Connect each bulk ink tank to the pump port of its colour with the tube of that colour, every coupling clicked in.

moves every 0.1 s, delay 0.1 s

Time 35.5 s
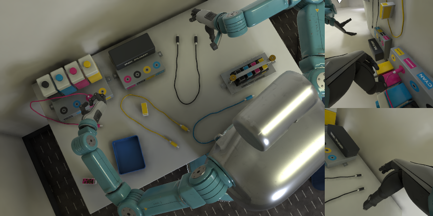C579 R536805387500600500434500575096t515488623i521606624m504606625e619762399 L426818324442556559426495433011t518472607i518434608m506457574e470807224

L498469509492484502500
L498471510492484502500
L498474511493484501500
L497478510493485501500
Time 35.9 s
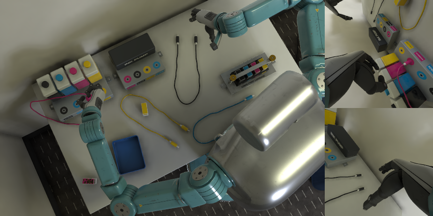C579 R536805387500600500434500575096t515488623i521606624m504606625e619762399 L425805327429559537444484419011t518472607i518434608m506457574e465800232

L498480509494486502500
L498485508494487502500
L499489506495490501500
L499494503497494500500
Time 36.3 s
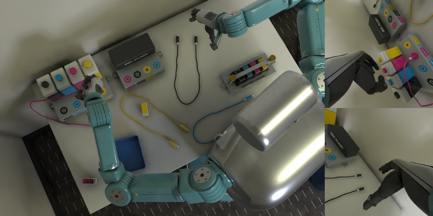C579 R536805387500600500434500575096t515488623i521606624m504606625e619762399 L423797330422560517462475411011t518472607i518434608m506457574e462797244

hold
hold
hold
B500502500
